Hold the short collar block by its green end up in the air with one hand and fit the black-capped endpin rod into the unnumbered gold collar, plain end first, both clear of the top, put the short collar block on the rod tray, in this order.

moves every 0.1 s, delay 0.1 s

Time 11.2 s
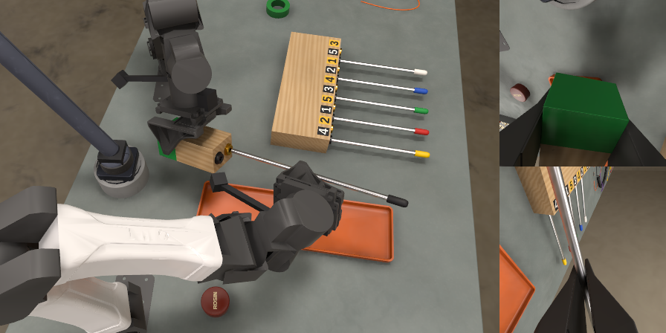C559 R523651347551531580501407536007 L465663360506588453552538577060

L506488487
L506488487
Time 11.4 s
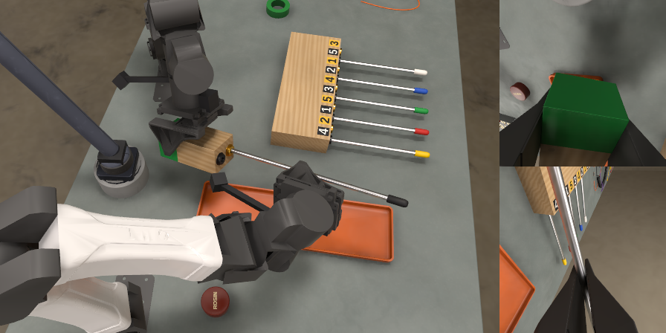C559 R523651347551531580501407536007 L466662360506588453552538577060

L507488487
L508488487
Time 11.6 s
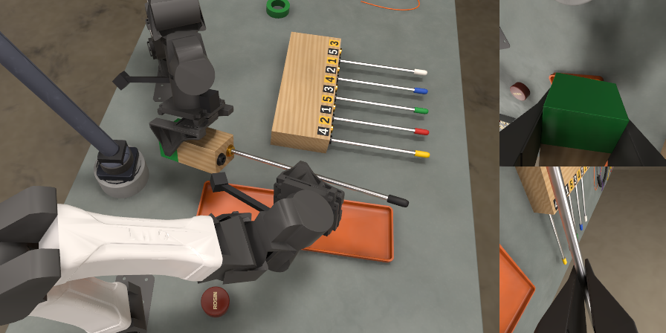C559 R524651347551531580501407536007 L466662360505588453551538577060

hold
hold
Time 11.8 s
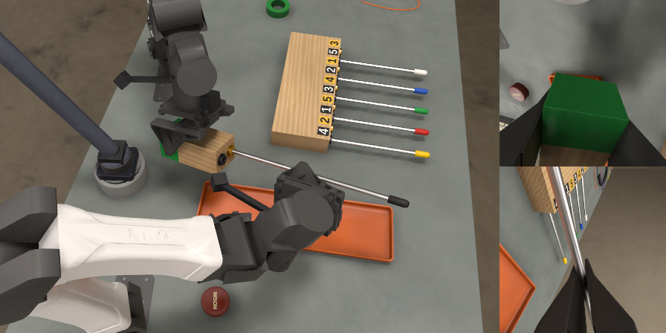C559 R524651347552532579501407536007 L466662360505589454551537577060

hold
L508488486
L509487485
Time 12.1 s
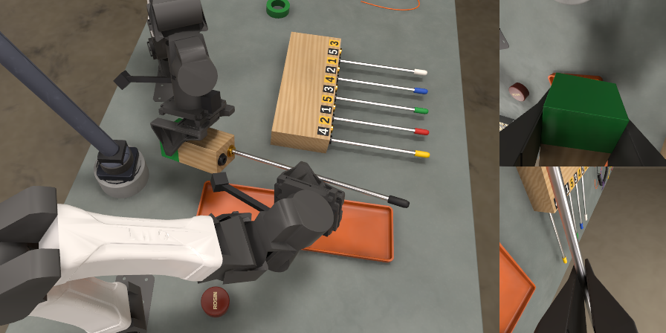C559 R524651347552532579501407536007 L466662360505589454551538577060

L510487485
L510487485
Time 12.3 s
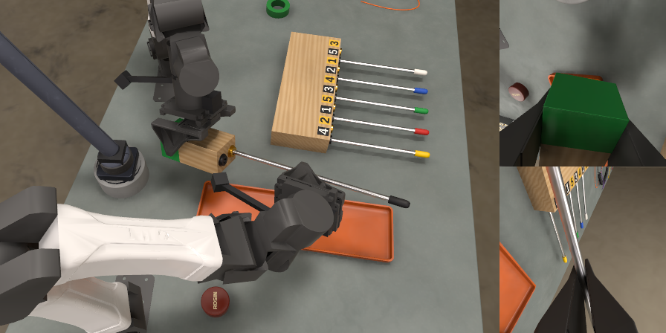C559 R524651347552532579501407537007 L467662360505589454551537577060

hold
hold
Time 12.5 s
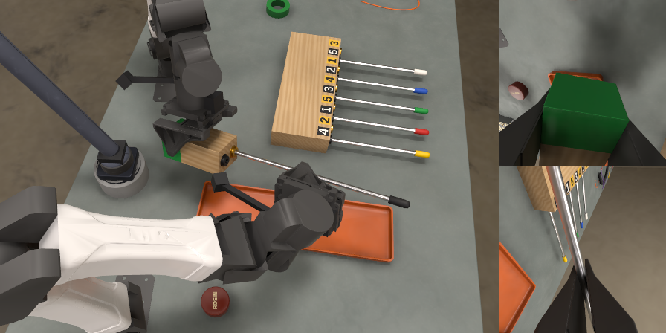C559 R524651347552532579501407537007 L468662359505589454551537577060

L506488486
hold
R499490504
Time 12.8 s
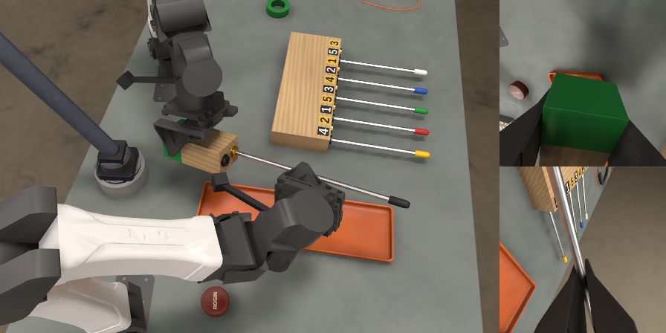C559 R524651347552532579501407537007 L468662359505589454551537577060

R493493506503498499500 L507487486492500496500
R485497508503497501500 L509486485
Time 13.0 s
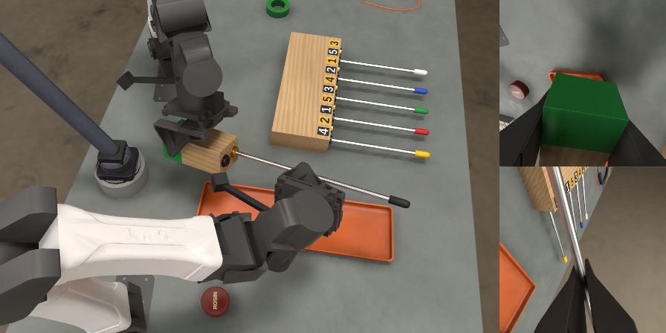C559 R524651347552532579501407536007 L468662359505588454551537577060

R480498510
R479497511
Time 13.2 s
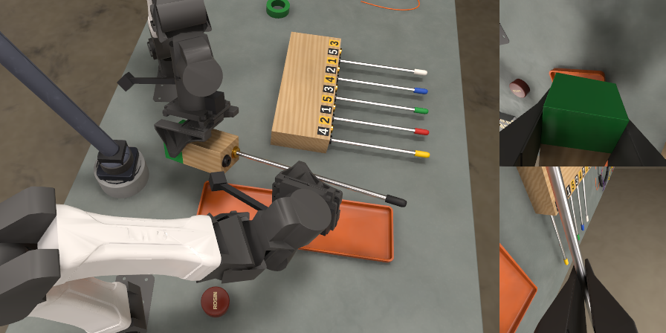C559 R521652348551532580503407536007 L468662358506588453552537577060

R475497514503498498500 L506487487
R474498515
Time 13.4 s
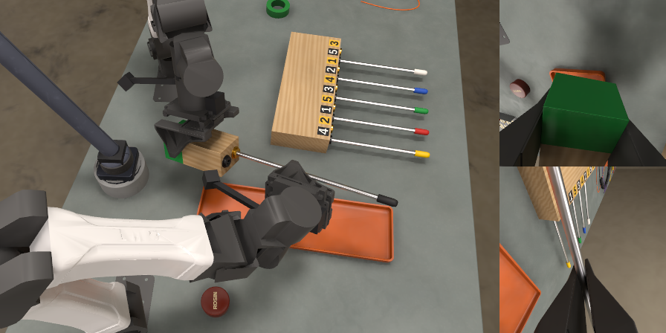C559 R519652349551532580503407536007 L468662358506588453552537577060

R473498515 L506487488
R474497515
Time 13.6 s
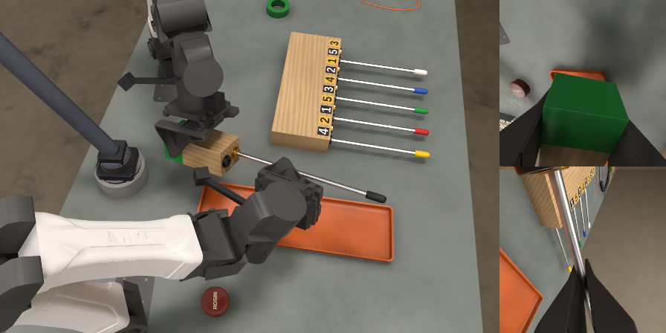C559 R515653351551532580503407535007 L468662358506588453552537577060

R476497514
R479496512503499498500
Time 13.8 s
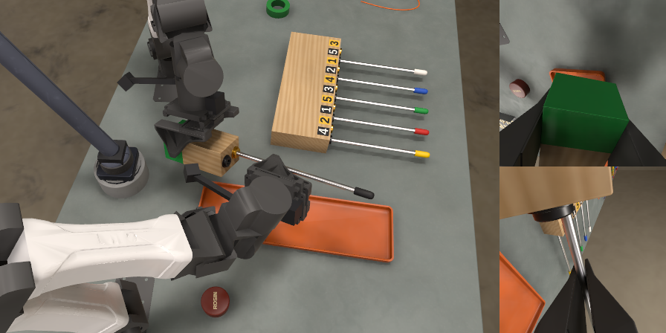C559 R510654353551532580503407536007 L468662358506588453552537577060

R482496511
R484495510 L506487488493500497500
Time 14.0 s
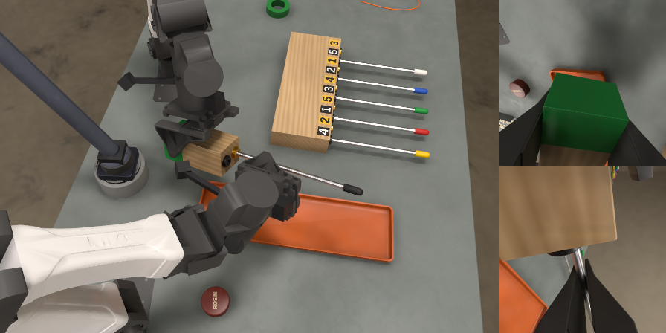C559 R507655355551532580503406535006 L468662358506588453552537577060

R487495509
R489495508 L506487487
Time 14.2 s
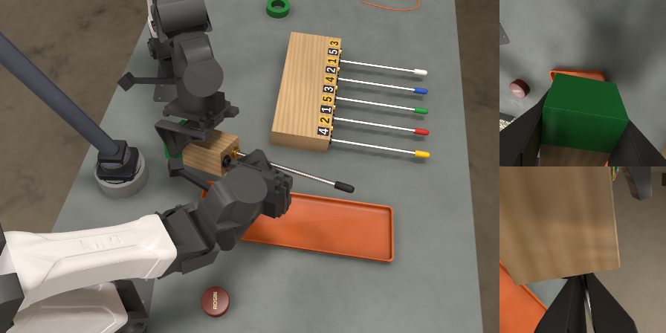C559 R504655356551532580503406535006 L468662358506588453551537577060

R489497507502497499500 L509484484491499496500
R487498507502495501500 L512482481489499494500
